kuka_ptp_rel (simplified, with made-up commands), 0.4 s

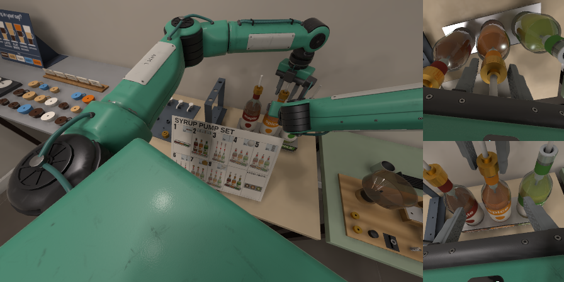R joints 116 7 -124 111 -139 58 -66, 617 70 291, 77 23 -60, 28 -96 -1, 90. L joints 96 20 -94 71 96 -89 44, 706 95 292, 0 -1 -100, -12 -99 1, 45. Torso joints 626. Base. Head 35 54. Camera 116 43 686, 47 33 -82, 57 -82 0

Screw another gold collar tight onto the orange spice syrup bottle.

R: PTP_REL {A1 0.14, A2 0.04, A3 0.06, A4 0.04, A5 0.16, A6 -0.03, A7 -0.09}
L: PTP_REL {A1 1.11, A2 0.08, A3 -1.74, A4 0.27, A5 1.39, A6 1.24, A7 49.26}
SET_torso({t1 -1.3})
